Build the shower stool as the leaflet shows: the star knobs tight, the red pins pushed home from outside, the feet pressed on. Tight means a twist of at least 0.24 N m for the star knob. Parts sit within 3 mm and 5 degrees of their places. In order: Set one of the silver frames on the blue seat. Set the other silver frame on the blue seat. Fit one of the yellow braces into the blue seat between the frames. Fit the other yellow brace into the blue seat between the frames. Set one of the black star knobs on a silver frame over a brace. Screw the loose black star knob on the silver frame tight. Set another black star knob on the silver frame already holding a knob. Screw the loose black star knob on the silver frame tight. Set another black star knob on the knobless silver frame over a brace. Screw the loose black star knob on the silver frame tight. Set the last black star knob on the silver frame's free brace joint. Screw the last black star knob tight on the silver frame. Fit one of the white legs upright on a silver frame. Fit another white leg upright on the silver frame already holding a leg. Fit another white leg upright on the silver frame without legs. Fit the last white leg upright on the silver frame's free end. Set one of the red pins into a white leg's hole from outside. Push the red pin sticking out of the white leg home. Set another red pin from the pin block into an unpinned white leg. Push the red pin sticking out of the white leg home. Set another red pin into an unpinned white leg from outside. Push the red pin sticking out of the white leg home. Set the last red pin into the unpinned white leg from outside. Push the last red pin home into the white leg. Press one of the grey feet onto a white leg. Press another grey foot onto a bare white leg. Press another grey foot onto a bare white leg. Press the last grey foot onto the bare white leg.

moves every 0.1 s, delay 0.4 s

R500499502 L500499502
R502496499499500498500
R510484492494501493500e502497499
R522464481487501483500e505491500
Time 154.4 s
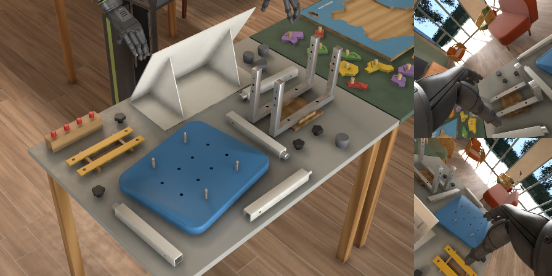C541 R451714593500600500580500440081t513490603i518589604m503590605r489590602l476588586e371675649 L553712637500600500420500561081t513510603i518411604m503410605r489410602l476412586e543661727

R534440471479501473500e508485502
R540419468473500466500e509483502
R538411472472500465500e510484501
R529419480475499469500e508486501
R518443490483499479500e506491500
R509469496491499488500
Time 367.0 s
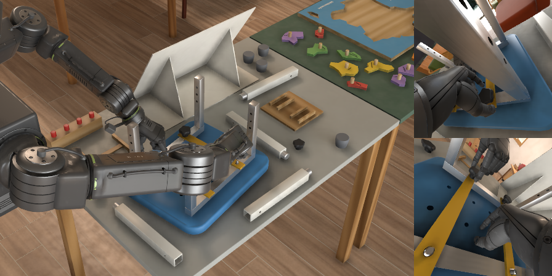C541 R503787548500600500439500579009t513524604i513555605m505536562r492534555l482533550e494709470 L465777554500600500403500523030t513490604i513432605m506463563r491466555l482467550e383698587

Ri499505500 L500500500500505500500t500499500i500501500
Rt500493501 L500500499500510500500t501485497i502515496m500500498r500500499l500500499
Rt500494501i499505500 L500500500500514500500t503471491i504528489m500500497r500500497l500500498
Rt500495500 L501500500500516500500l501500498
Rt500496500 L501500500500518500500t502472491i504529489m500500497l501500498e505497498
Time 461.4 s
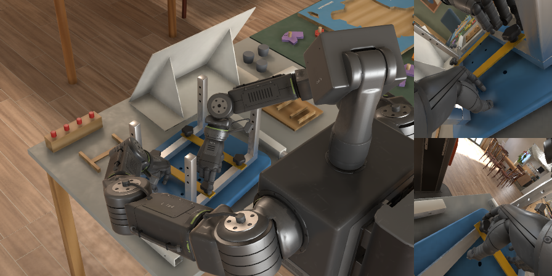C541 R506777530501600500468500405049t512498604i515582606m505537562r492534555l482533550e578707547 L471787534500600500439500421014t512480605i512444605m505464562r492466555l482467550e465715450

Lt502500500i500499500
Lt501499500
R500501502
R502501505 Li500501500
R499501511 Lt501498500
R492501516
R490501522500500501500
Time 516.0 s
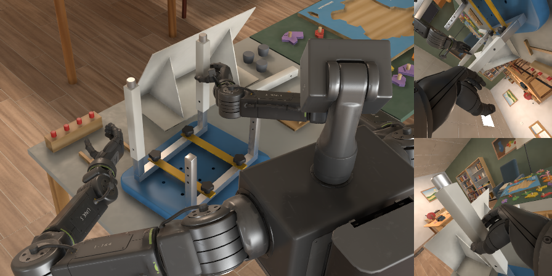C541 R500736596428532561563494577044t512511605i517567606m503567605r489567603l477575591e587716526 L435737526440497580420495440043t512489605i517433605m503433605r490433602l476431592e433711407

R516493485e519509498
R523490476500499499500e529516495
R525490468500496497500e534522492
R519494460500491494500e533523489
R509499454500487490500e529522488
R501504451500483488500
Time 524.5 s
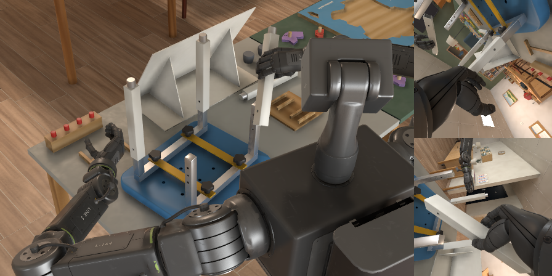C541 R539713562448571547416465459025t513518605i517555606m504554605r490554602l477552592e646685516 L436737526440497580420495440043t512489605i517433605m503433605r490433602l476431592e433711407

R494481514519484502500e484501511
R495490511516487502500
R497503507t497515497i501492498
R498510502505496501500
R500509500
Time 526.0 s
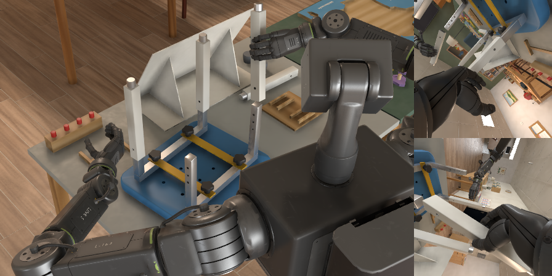C541 R534703572428548550437486424025t513517605i518555605m504554605r490554603l477552592e637689522 L436737526440497580420495440043t512489605i517433605m503433605r490433602l476431592e433711407

R501506498t499515496l500498499
R500506499
R500505499
R500503497
R501500495501500500500
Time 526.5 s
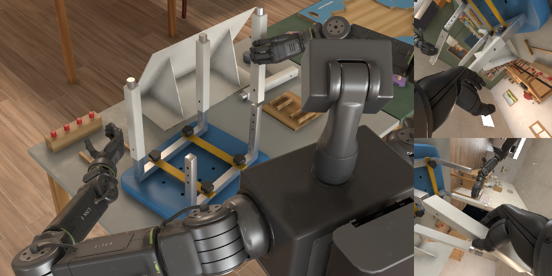C541 R534706572429544555435490425025t513517605i518555605m504554605r490554603l477552592e638690521 L436737526440497580420495440043t512489605i517433605m503433605r490433602l476431592e433711407

R501499493502500500500
R501499490503500500500
R501500488506500501500
R502500486509500501500r499499500l500499500
R502501485511500501500
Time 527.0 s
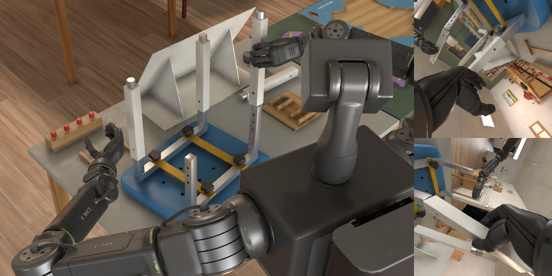C541 R534708571429543555435490424025t513517605i518555605m504554605r490554602l477552591e639691521 L436737526440497580420495440043t512489605i517433605m503433605r490433602l476431592e433711407

R502501485511500501500
R501502485511500501500
R501502486510500501500
R501503490507500501500
R501504495
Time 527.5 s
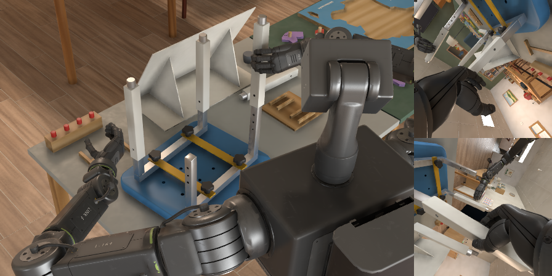C541 R535708567428536560435498424025t513517604i518554605m504554605r489554603l477552592e642692519 L436737526440497580420495440043t512489605i517433605m503433605r490433602l476431592e433711407

R500506500
R500507502
Rt500515497r501498499
hold
hold
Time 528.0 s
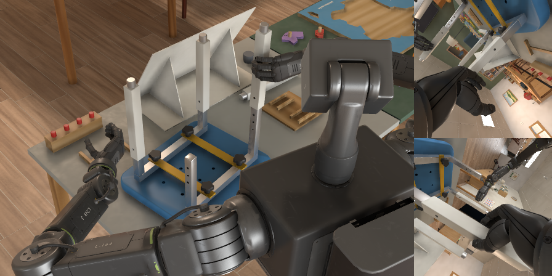C541 R535709563428528564435505424025t512517604i518554605m504554605r489554603l477552592e645692516 L436737526440497580420495440043t512489605i517433605m503433605r490433602l476431592e433711407

hold
R500510499
R500521499
R500533499e497520499
R501538499e496527498
R501540499e496531496
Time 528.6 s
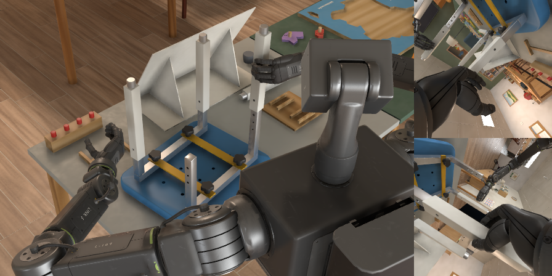C541 R535711564428528563435505424025t513517605i518554605m504554605r490554602l477552592e645693516 L436737526440497580420495440043t512489605i517433605m503433605r490433602l476431592e433711407

R501540499e495532495
R501535499501500500500e495528495
R501528498e495525495
R500520498e496519496
R500513499e496514497
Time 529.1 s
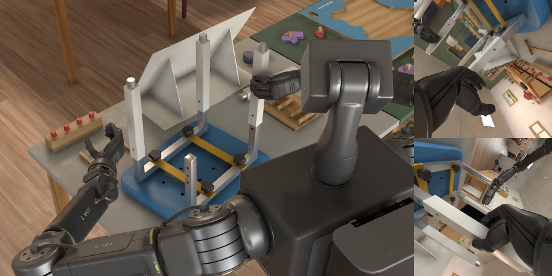C541 R535725564428528563435505424025t513517605i518554605m504554605r490554602l477552592e644701516 L436737526440497580420495440043t512489605i517433605m503433605r490433602l476431592e433711407

R500507499
hold
hold
hold
Rt500512498i500496499m500497499r500499500
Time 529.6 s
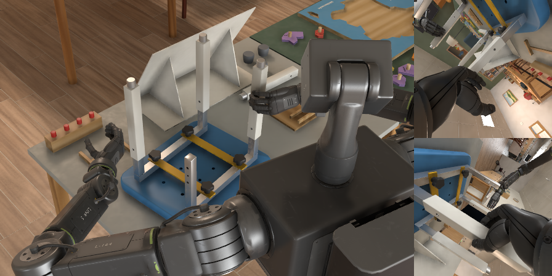C541 R535736564428528563435506424025t513517605i518555605m504554605r490554602l477552592e643711514 L436737526440497580420495440043t512489605i517433605m503433605r490433602l476431592e433711407

Rt500504500i500499500m500499500r500499500l500499500
Rt500499500i500501500m500501500r500501500l500501500
Rt500499500i500501500m500501500l500502500
Rt500499500i500502500m500502500r500502500l500503500
Rt500498500i500503500m500503500r500503500l500503500
Rt500495500i500507500m500507500r500508500l500507500
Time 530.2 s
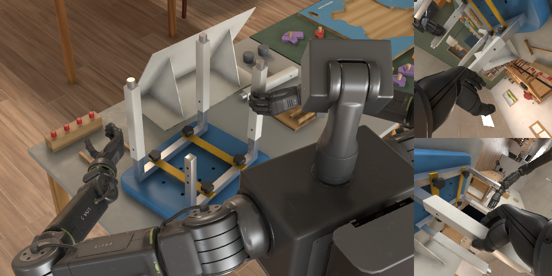C541 R535736564428528563435506424026t513516605i518555606m504554605r490554603l477552592e642712513 L436737526440497580420495440043t512489605i517433605m503433605r490433602l476431592e433711407

Rt500494500i500510500m500510500r500512500l500513500
Rt500497500
Rm500505500l500508500
Rt500501500
hold
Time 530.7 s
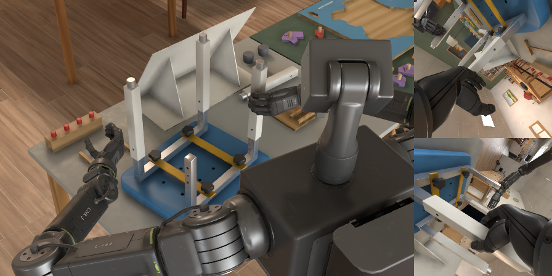C541 R535736564428528564435506424036t513512605i518561606m504560605r490560603l477559592e642712513 L436737526440497580420495440043t512489605i517433605m503433605r490433602l476431592e433711407

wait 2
R508496492
R517493485e516497488
R528491481497502500500e525493481
R534490482494505500500e529487478
R535493491490510500500
R532497501486514500500
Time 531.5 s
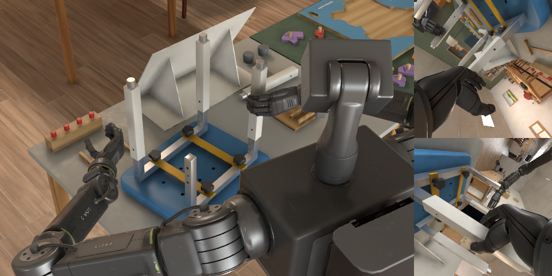C541 R536736563428528564435506424044t513511605i518567606m504567605r490568603l477569592e643712513 L436737526440497580420495440043t512489605i517433605m503433605r490433602l476431592e433711407

R528500510484516500500
R526501514483516500500
R525502516483516499500
R525502516483517499500
R525501516483517499500
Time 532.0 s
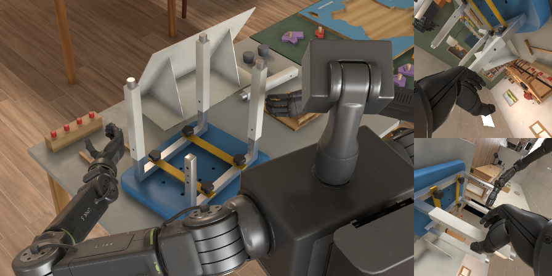C541 R548733558433533566430500429044t513511605i518567606m504567605r490568603l477569592e654705505 L436737526440497580420495440043t512489605i517433605m503433605r490433602l476431592e433711407

R525501516483517500500
R525501516483517500500
R526502517483517500500
R526502517483517500500
R526502517483517499500
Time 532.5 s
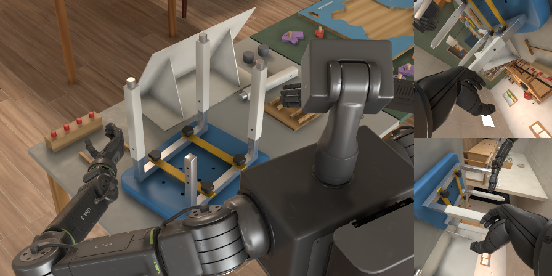C541 R560735566452553570414484452044t513511605i518567606m504567605r490568603l477569592e658698503 L436737526440497580420495440043t512489605i517433605m503433605r490433602l476431592e433711407

R525502517483517499500
R525501517483517499500
R525501517483517500500
R526502517483517500500
R526502517483517500500
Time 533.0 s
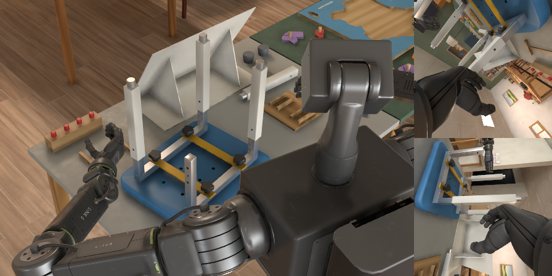C541 R571737573469570564405476480044t513511605i518567606m504567605r490568603l477569592e659693502 L436737526440497580420495440043t512489605i517433605m503433605r490433602l476431592e433711407

R526502518483517499500
R525502518483517499500
R525502518483517499500
R526502518483517500500
R526502518483517500500
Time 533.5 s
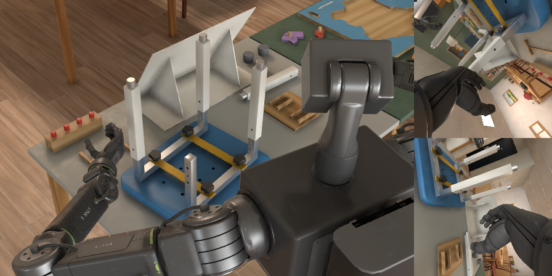C541 R581738580482584552403475507044t513511605i518567606m504567605r490568603l477569592e659693502 L436737526440497580420495440043t512489605i517433605m503433605r490433602l476431592e433711407

R526502517483517499500
R525502518483517499500
R525502518483517499500e485503516
R524502517484516499500e484503516
R521501514487514499500
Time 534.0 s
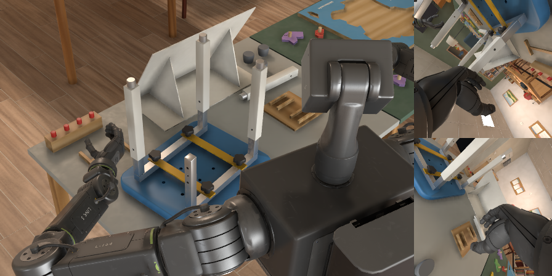C541 R594740588494596529410483539044t513511605i518567606m504567605r490568603l477569592e657694505 L436737526440497580420495440043t512489605i517433605m503433605r490433602l476431592e433711407

R516501511490511499500
R510501506
R505500502497503500500
hold
hold
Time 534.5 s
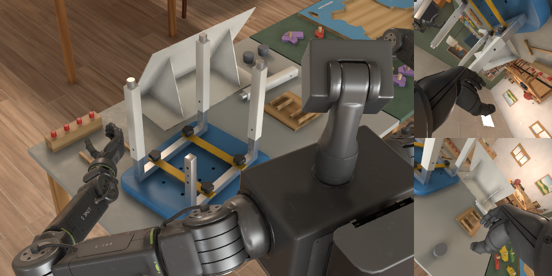C541 R604741595500600505422496562044t513511605i518567606m504567605r490568603l477569592e651696511 L436737526440497580420495440043t512489605i517433605m503433605r490433602l476431592e433711407

hold
B500499501
B502495508
B505487520
B509478536
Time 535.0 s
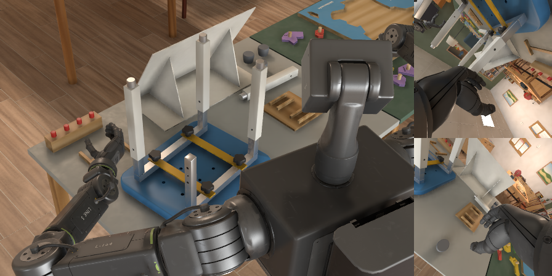C541 R607742597500600500425500566044t513511605i518567606m504567605r490568603l477569592e649697513 L436737526440497580420495440043t512489605i517433605m503433605r490433602l476431592e433711407

B512470549
B515463560
B517459568
B519456574
B520455575
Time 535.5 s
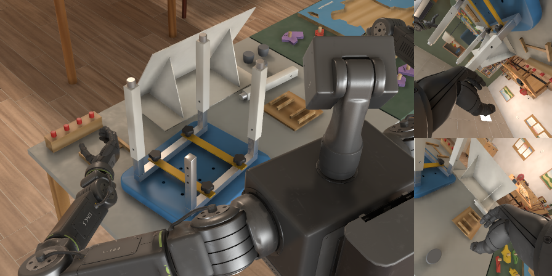C541 R597741605500600500420500561044t513511605i518567606m504567605r490568603l477569592e647697522 L432737521434497575425495434043t512489605i517433605m503433605r490433602l476431592e437711404

B519456573
B517460567
B515465559
B512471548
B508479535
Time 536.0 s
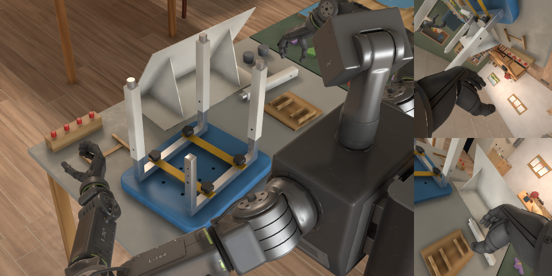C541 R561742628500600500408500538044t513511605i518567606m504567605r490568603l477569592e631697559 L423737505417497556444495417043t512489605i517433605m503433605r490433602l476431592e457711393

B504488519
hold
hold
hold
hold
